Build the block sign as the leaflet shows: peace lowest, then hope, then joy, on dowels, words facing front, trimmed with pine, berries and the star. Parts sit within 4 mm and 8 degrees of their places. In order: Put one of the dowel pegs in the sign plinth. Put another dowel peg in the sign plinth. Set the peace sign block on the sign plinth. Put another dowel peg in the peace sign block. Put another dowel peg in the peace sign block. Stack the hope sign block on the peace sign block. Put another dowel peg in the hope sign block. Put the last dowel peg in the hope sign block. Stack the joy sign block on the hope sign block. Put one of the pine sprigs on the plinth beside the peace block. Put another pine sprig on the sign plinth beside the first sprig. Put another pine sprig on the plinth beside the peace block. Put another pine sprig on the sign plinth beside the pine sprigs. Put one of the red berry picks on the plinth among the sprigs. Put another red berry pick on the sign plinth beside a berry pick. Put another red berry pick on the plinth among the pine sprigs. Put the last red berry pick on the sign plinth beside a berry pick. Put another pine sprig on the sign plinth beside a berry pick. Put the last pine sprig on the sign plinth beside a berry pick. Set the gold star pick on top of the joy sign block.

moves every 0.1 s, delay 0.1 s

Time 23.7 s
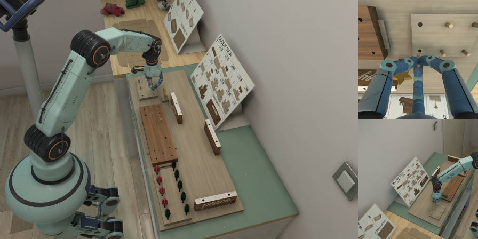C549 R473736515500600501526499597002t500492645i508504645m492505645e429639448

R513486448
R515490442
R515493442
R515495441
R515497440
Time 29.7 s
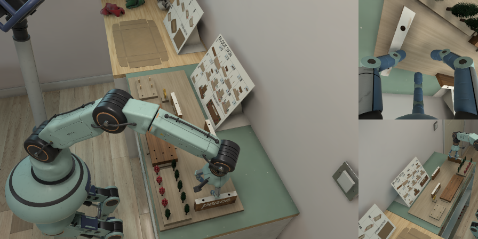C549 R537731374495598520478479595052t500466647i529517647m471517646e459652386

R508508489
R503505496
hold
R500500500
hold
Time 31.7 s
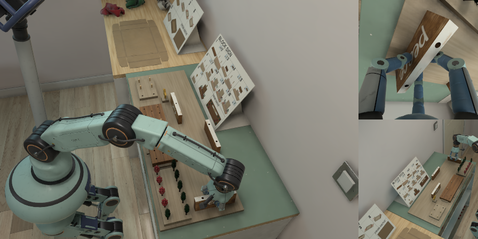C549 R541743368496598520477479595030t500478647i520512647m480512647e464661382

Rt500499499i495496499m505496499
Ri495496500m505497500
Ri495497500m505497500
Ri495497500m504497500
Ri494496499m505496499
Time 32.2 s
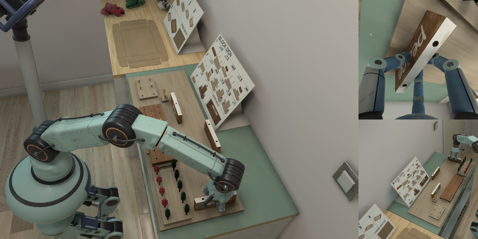C549 R541743368496598520477479595023t500475647i514509647m486509647e464661382

Ri494496499m505496499
Ri494496499m505496499
Rt500502499i495496499m505496499
Ri494496499m505496499
Rt500502499i495496499m505496499
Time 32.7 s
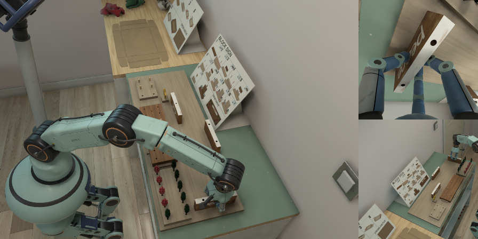C549 R541743368496598520477479595016t500473647i508506648m491506647e464661382

Rm505496499
Rt500508498i493494495m507495496
Rt500513495i486491490m513492491
R500499500t500517493i482488486m517489486
R500493500m517490487
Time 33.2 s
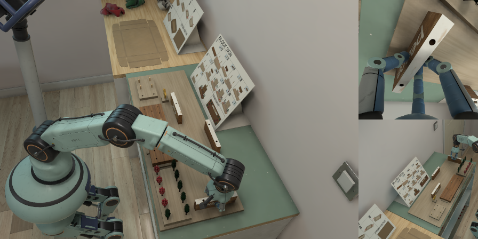C549 R541743368496598520477479595011t500473647i505504647m494504647e464661382

R500485503t500517493i482489487m517490488
R496478512499502500500
R492476524499505501500
R487478537498510501500
R484484545498515502500
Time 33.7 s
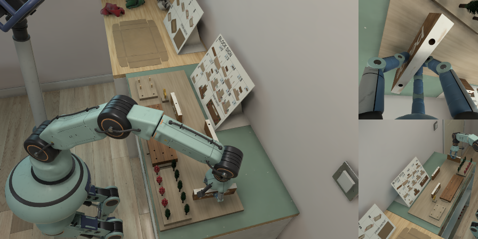C549 R539734375497598519482480596010t500474647i505504646m494504646e461655385

R483489547497521503500
R483493545497524503500
R482495544497526502500
R481496543497526502500
R478497541497526502500
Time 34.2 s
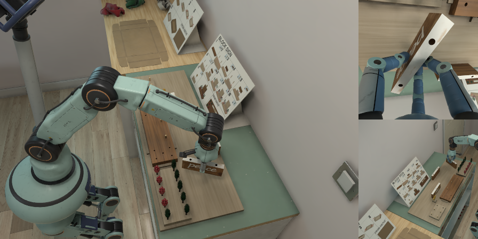C549 R530729397500599515519485597010t500474647i505504646m494504646e449639399

R475498540497527502500
R472499538497527502500
R470499537498527501500
R470498536498526500500
R470497537498527500500
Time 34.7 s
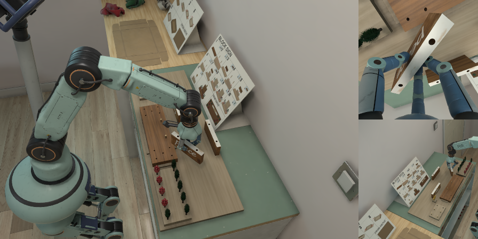C549 R515729420504600508568491573010t500474647i505504646m494504646e436629408

R472497538499527500500
R472496539499526500500
R472496540499522500500
R473496541500519500500
R476498538500513500500
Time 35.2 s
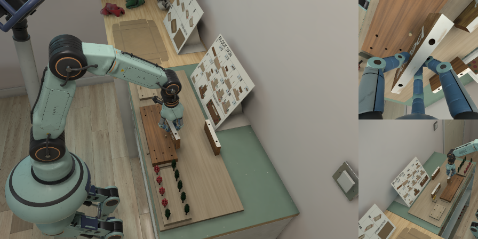C549 R501727439508600503592492539010t500474647i505504646m494504646e424623413

R480500531500508501500
R487503521
R492504513
R497503505
R499501501
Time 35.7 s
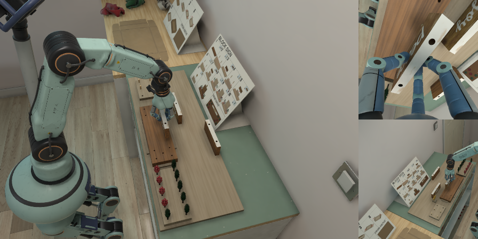C549 R491728454507600502596492526010t500474647i505504646m494504646e420622416

R500500500
hold
R500501500
R500504500501499499500
R501507500502498499500
R501509500
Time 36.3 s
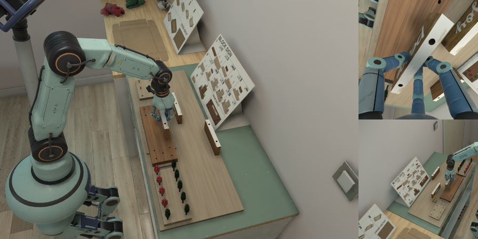C549 R491729454508600503596492527010t500474647i505504646m494504646e421622417

R500509500
R500507500
R500506500
hold
hold
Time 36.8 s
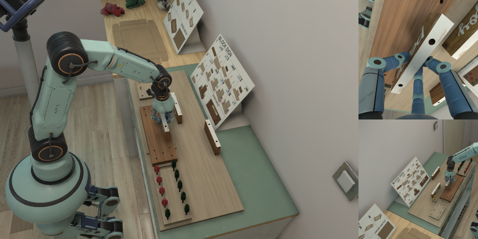C549 R491733454508600504596491528010t500474647i505504646m494504646e422623417

hold
hold
R500500500
R500501500
R500505500
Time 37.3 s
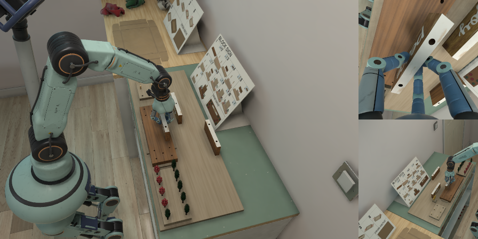C549 R491734454508600504596491528010t500474647i505504646m494504646e423623417

R500508500
R500508500
R500506500t500511496i488493492m511493493
Rt500503499i497498498m503498498
R500500500t500498500i501501500m499501500
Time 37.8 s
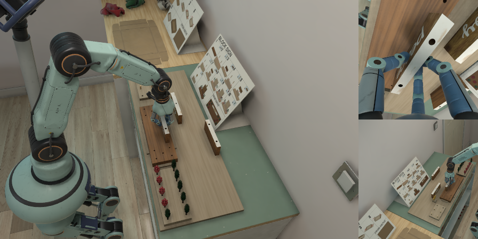C549 R491737454508600504596491528011t500474647i505504646m494504646e424624418

Rt500496500i503501500m497502500
Rt500494500i508504500m493504500
Rt500483499i523512500m479512500
Rt500488499
Rt500496499
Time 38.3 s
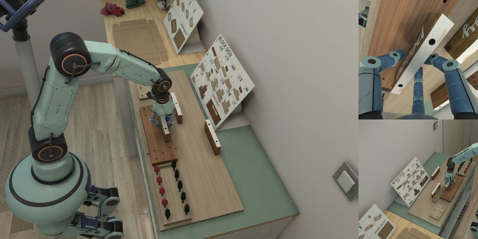C549 R491737454508600504596491528038t500461647i518511647m482511646e424624418

Rt500506500
R500497500t500507500i490494500m509494500
R500491500t500511500i489494500m510494500
R500483501t500512500i489494499m510494500
R499476502t500511500i495497499
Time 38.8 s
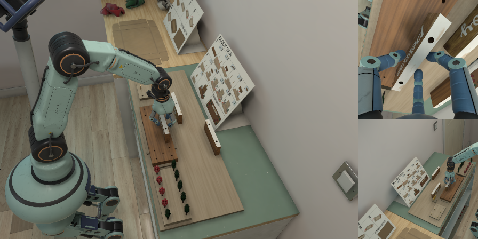C549 R491734454508600504596491528037t500468646i520512647m480512647e423624418

R497474508499499500500t500511500m503498500
R492478522499496501500t500504498i492495497m508496497
R487485536499492501500t500499500i499499500m501499500
R485493546499486501500t500505498i494496497m506496497
R484499549498481501500t500514495i487492492m514492492
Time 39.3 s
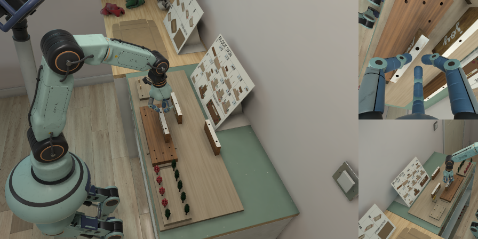C549 R487723466507600503593492536020t500477646i514508645m486508646e419622418

R484503550498478501500t500499501i503502501m497502501
R485505549499477501500t500499501i501501501m499501501
R486507549499477502500t500494504i509506505m491506505
R486508548499477502500
R487509549499477502500
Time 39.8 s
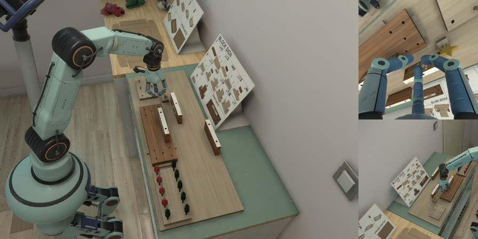C549 R478725492504600502570496571017t500481646i513508645m487508646e423627430

R488511550500477501500
R488513548500477501500m499500500
R488515548500479501500m499500500
R489520547500482501500
R491524542500487501500
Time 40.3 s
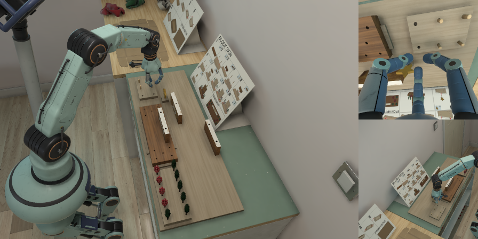C549 R471732519501600501536499593022t500481647i516509646m484509647e427638448

R494528529500492501500
R497528516501497500500
R499523506
R500516501
hold
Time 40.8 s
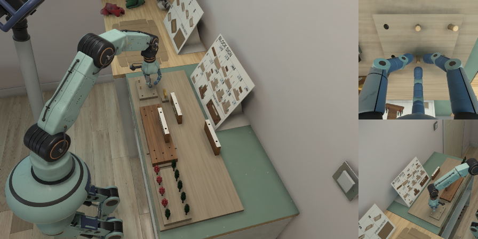C549 R469745530500600500526500597022t500481647i516509646m484509647e429649460

hold
R500500500
hold
Rt500506500i496498500m504497500
hold
Rt500506500i496497500m505497500
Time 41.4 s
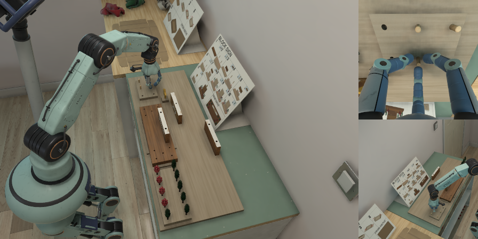C549 R469747530500600501526499596018t500483647i515509647m485508647e430649460

Rt500505500i496497500m505498500
Ri496497500m504498500
Rt500506497i493496496m507496496
R500498500t500501500i498499500m502499500
R500491500
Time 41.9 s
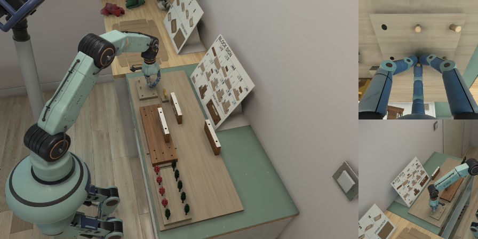C549 R469747530500600501526499596005t500490646i509505646m491505646e430649460

R500484500t500501499i498499499m502499499
R500479499t500506496i492496495m508496495
R501477494t500508496i490495494m510494494
R504473482t500507497i492496495m508495495
R508471468t500510495i488493492m512493492
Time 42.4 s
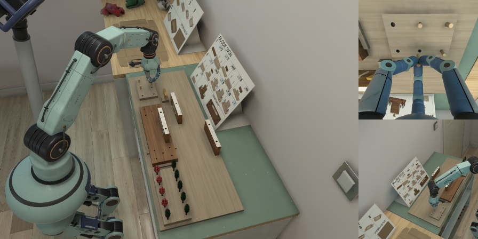C549 R469736528501600501526499596004t500491646i509505646m491505646e428646457

R511472455i487493492m513493492
R514475446t500509495i488493493
R515477442
R515478442
R515478441
